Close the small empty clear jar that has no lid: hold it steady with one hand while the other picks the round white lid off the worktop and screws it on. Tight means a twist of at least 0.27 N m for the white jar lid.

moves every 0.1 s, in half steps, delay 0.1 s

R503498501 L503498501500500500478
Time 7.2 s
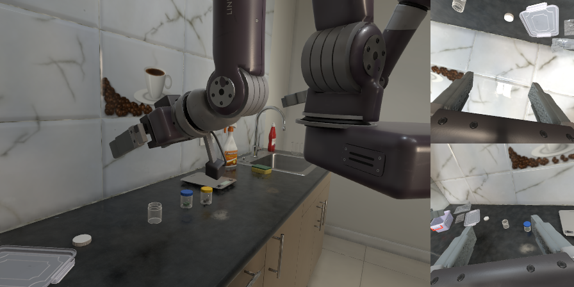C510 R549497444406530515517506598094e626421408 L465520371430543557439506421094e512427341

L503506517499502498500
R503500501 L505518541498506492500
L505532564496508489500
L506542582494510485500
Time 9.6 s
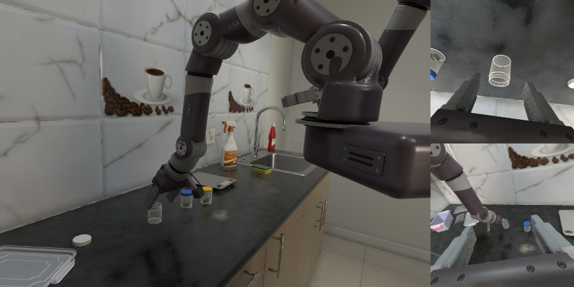C510 R549497444406530515517506598094e626421408 L460576444456582537435500424072e499462411

hold
hold
hold
L496518509
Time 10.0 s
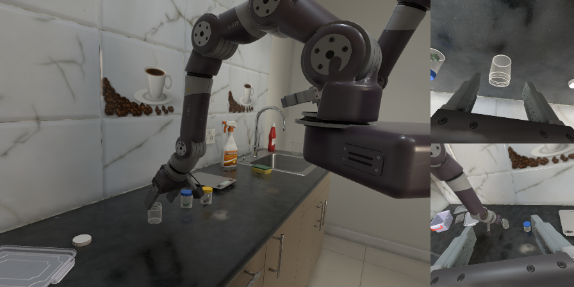C510 R549497444406530515517506598094e626421408 L460577444456582537435500424072e499463411

L487538521500502500500
L484544524
L484538521
L488532514
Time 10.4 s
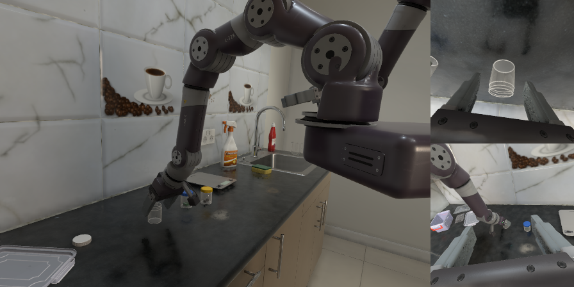C510 R549497444406530515517506598094e626421408 L456585449457582538434500425072e498470413

L492520510
L497508502
L500500500
hold
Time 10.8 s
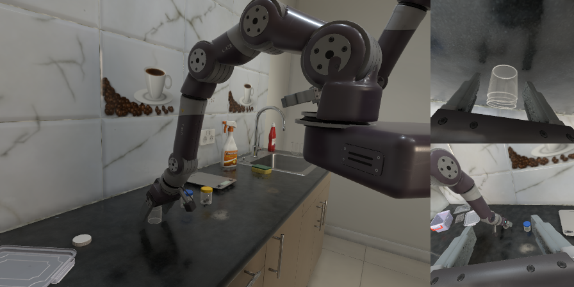C510 R549497444406530515517506598094e626421408 L454589451457582538434500425072e497476414

hold
L502498499500500500460
L502498499500500500460
L502496499500500500460
L503496498500500500490
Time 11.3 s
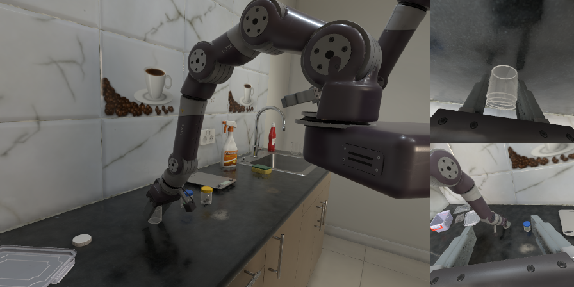C510 R549497444406530515517506598094e626421408 L454589451457582538434500425043e497476414

L503496498500500500490
L502498499500500500490
hold
hold
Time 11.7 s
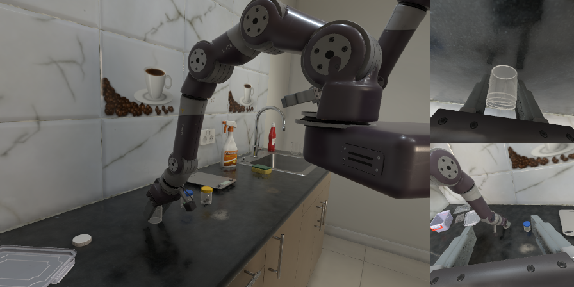C510 R549497444406530515517506598094e626421408 L454589451457582538434500425043e497476414

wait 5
L503496498
hold
hold
hold
R505516501501498497474 L510482497
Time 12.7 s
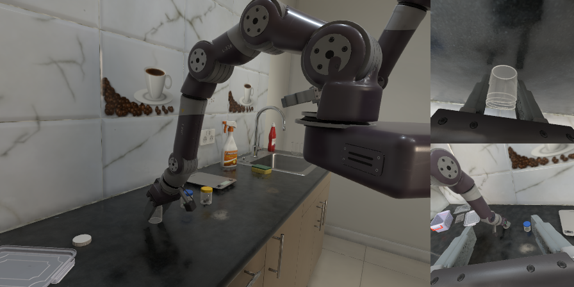C510 R549497444406530515517506598094e626421408 L454589451457582538434500425043e497476414

R509536504501496495500 L521468497
R513550506503496494500e482524536 L542462496500506500500
R514560508502496492500 L564464495500512500500
R513570506501494490500 L585470494500518500500
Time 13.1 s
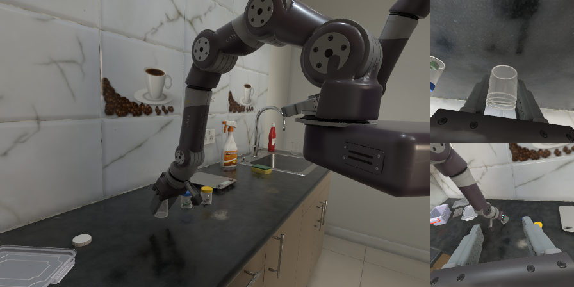C510 R550506446407534513515504599068e624424413 L461583450458582539432500427043e499470414

R513576506503492489500 L598476493500524500500
R511576507504492491500 L605482494500526500500
R511574507502492492500 L607490493500526500500
R510574506501492490500 L609496492502526499500
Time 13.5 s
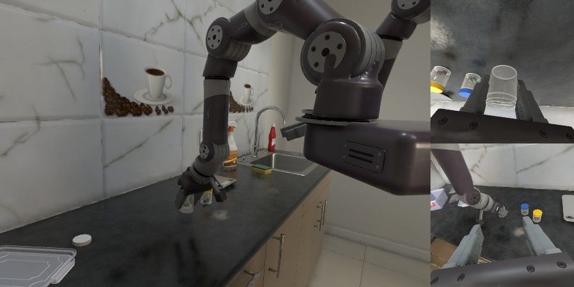C510 R552523448409540507509501600068e619434422 L482578449465582545421499439043e507463417

R509576507501492490500 L609502492502526499500
R506576506502490492500 L604510492502526499500
R502576503502490492500 L598516493500524500500
R499574503502490492500 L582522494500516500500
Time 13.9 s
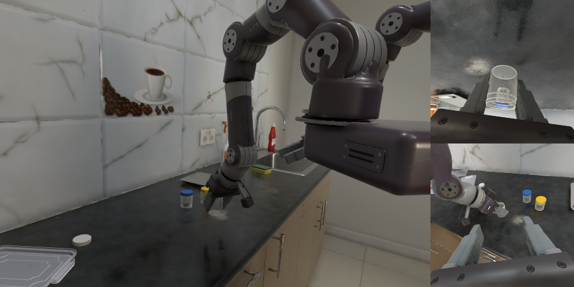C510 R553540449411546501501500600068e616446431 L505580448474582551411499455043e517463421

R498574501500488493500 L561528494502508499500
R494570497500488493500 L538530494
R489562497500488493500 L520528498500502500500
R486552496501490495500 L508524498
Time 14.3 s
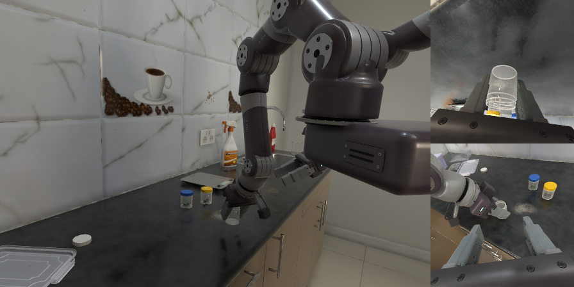C510 R551557450414551493492500600068e613460436 L516586447476582553409500460043e526470425

R488540495500492496500 L502518496
R494520494 L502508496
R501504497502498499500
hold
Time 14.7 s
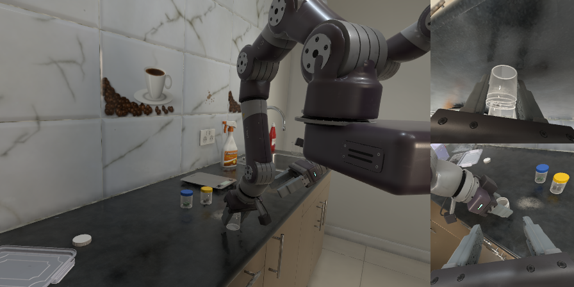C510 R549564449416553488486500599068e610468438 L517589447477582553408500460043e526474426

hold
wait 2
R502496499
hold
hold
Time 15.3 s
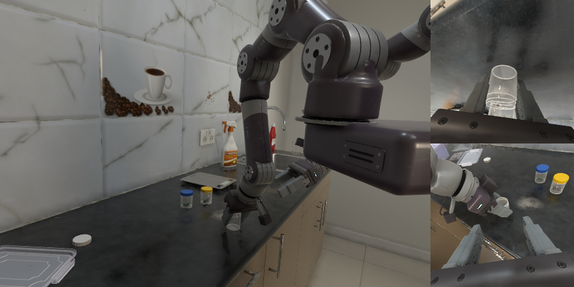C510 R549564449416553488486500599068e610467438 L517589447477582553408500460043e526474426

hold
L502498499500500500523
hold
hold
hold
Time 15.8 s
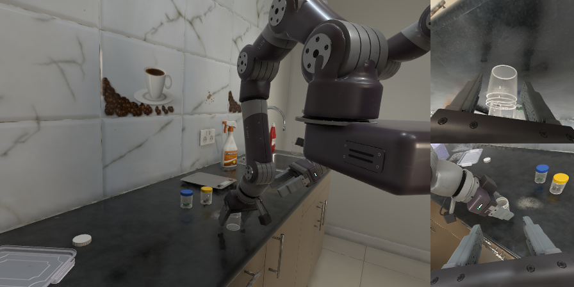C510 R549564449416553488486500599068e610467438 L517590447477582552408500460066e526474426

L503488494
L505470485
R501498497 L501450474500496500500
R498500497 L490432467499492498500
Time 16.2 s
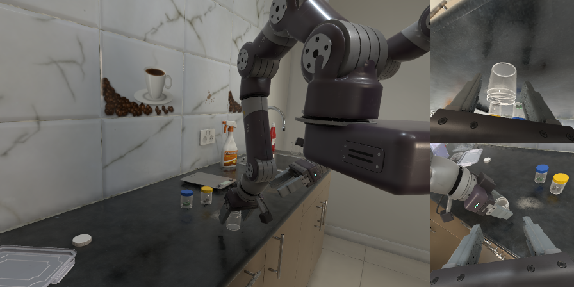C510 R549564449416553488486500599068e610467438 L517587446477582552408500460066e526471426

R495504496 L469430463496486498500
R494504497 L444438461491476496500
R494506497 L423452464490470494500
R494506497 L412464468490468494500
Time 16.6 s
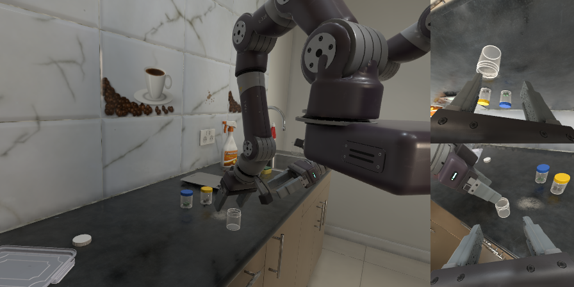C510 R548565449416553488486500599068e609468438 L510573438473584547413500450066e521456419

R491508496 L405476472490468494500
R489508497 L402484472491470493500
R489510497 L400488473491472493500
R488510495 L401492474491472493500
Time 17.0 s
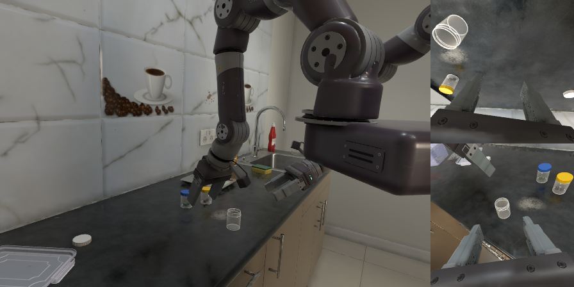C510 R545567448416553488486500599068e607470438 L490567431469589534427501432066e509447410

R484512496 L402496476491474493500
R482516497 L404500475491476493500
R481516495 L404502475492478491500
R480516493 L402504476492480491500
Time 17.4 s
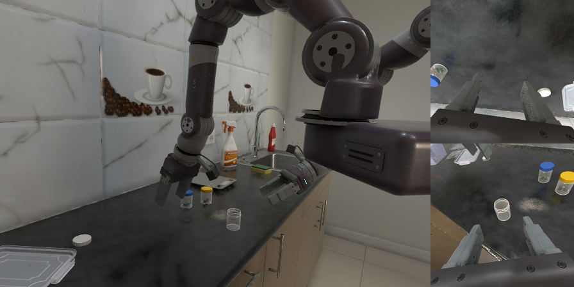C510 R541570448416553488486500599068e605474437 L468567426469592523441500419066e500446403

R480516493 L402506476493482492500
R481514495 L405510477495484491500
R485512497 L406512474495484491500
R486512496 L407514471495484491500
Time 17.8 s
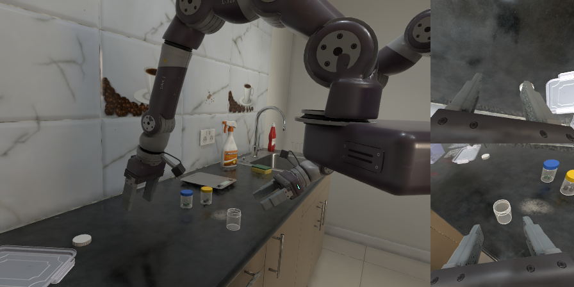C510 R536574447416553488486500599068e601478435 L447569421474595514453500412066e491452398

R486508496 L408516473495486491500
R488508495 L411520475495488491500
R489506497 L425526479496490493500
R492506498 L444530484497492495500
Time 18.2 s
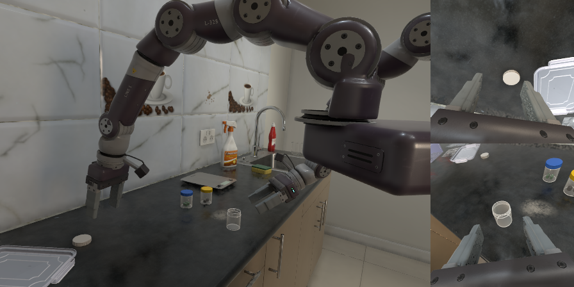C510 R533576446416553488486500599068e599482434 L427573415480598508463500407066e481465393

R495504499 L467524491
hold
hold
L503496498
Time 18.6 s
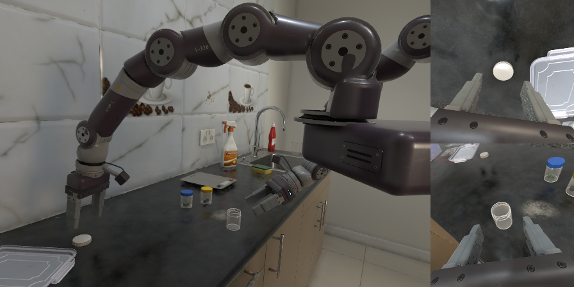C510 R531578446416553488486500599068e598483434 L418578413483598506466500406066e478476392

hold
R491506496499500505500e490514503 L499508498
R474520495497500511500 L497526499
R462530494498500517500 L497538499
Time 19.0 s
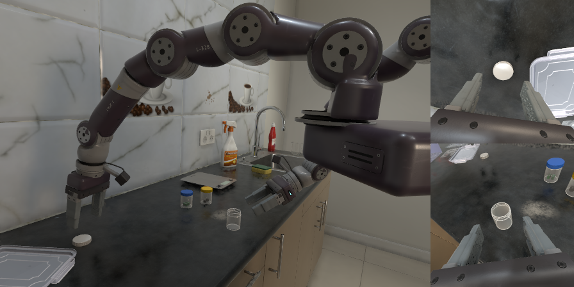C510 R530578446415552488486500599068e598484434 L418579413482598506466500406066e478477392

R455534494498500520500 L496538500500498500500
R460534491498500520500 L500536500
R468526493497502515500 L498526501
R475518494499502510500 L500520500
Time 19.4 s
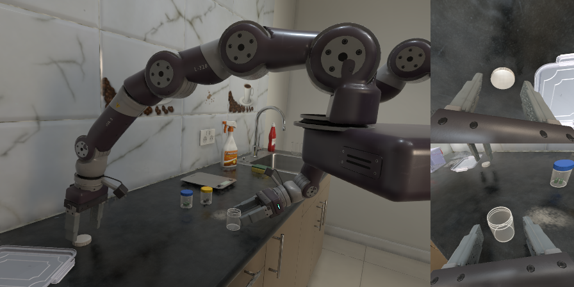C510 R521586445409540487485500599068e595501432 L417588414483598506467500406066e478487392

R483514494 L500516500
R489510497 L501510497
hold
L502496499
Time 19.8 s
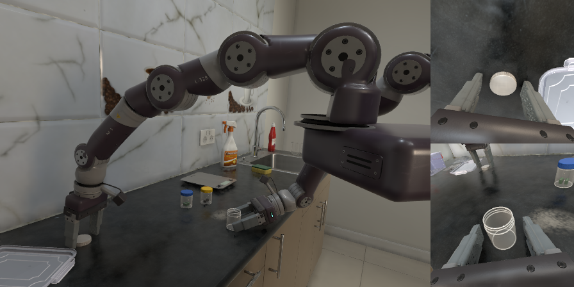C510 R516590444408536487486500599068e595508430 L417592414483598506467500406066e479493392

R503498498
hold
hold
R502498499500500500460 L503498498500500500460
R502498499500500500460 L503498498500500500460
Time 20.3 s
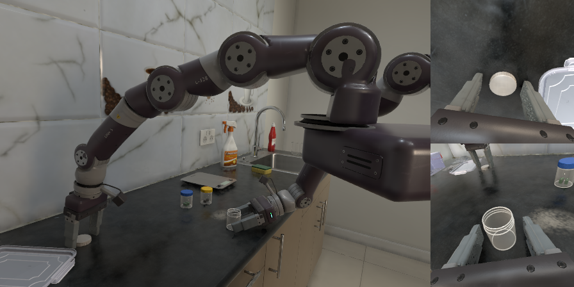C510 R516590444408536487486500599068e595509430 L416592414483598506467500406066e479493392

R502498499501500502460 L503496498500500500460
R503498498501500502490 L503496498500500500490
R503498498500500500490 L503496498500500500490
R502498499500500500490 L502496499500500500490
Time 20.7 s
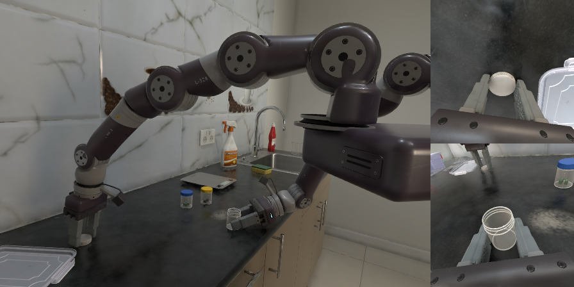C510 R516590444407535487486500599041e595509430 L416592414483598506467500406044e479493392

hold
L503498498
hold
hold
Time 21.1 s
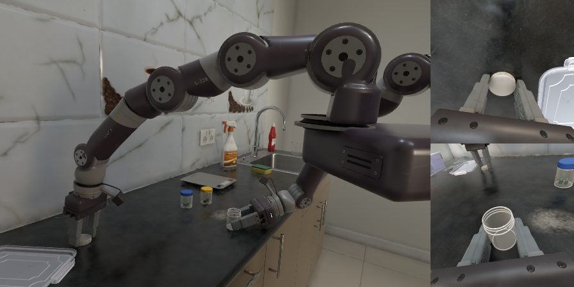C510 R516590444407536487486500599041e595509430 L416592414483598506467500406044e479494392

hold
L506480499
L510462501501502502500
L523448507500504500500
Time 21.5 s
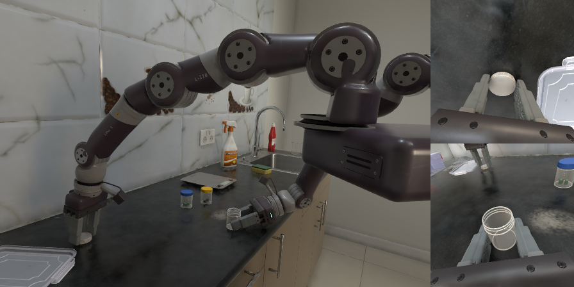C510 R516590444407536487486500599041e595509430 L417590414483598506467500406044e479491392

L541442511500506500500
L563442516499508498500
L579444523499510498500
L587452526499512498500
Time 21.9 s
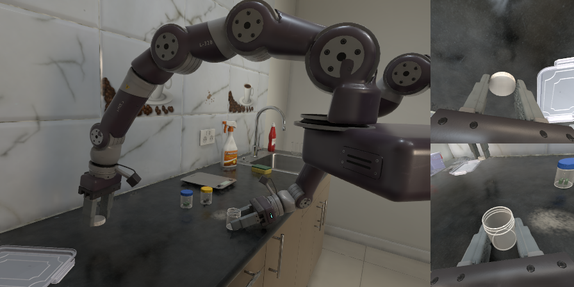C510 R516590444407536487486500599041e595509430 L427578417482598507462500408044e480473394

L592462527501514497500
L596470529501516497500
L596474529499518498500
L596478529499520498500
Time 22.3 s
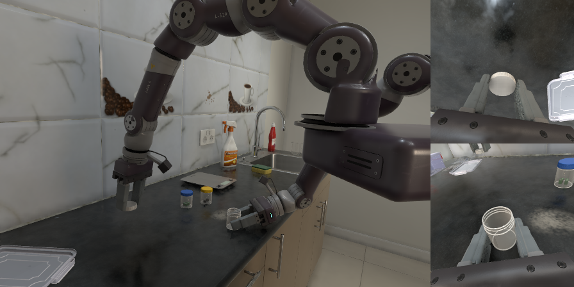C510 R516590444407536487486500599041e595509430 L446570424483598509452499412044e489457399

L599482530501520497500
L599486530501520497500
L599488530500522500500
L599492530500524500500e544478535
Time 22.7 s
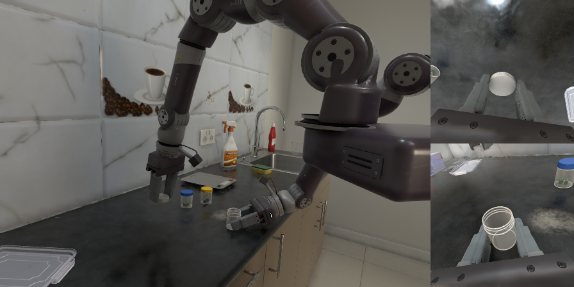C510 R516590444407536487486500599041e595509430 L467567431485598511439500421044e498448405

L600494532501526497500e543482537
L603496533501526497500
L603500533500526500500
L603502533500530500500
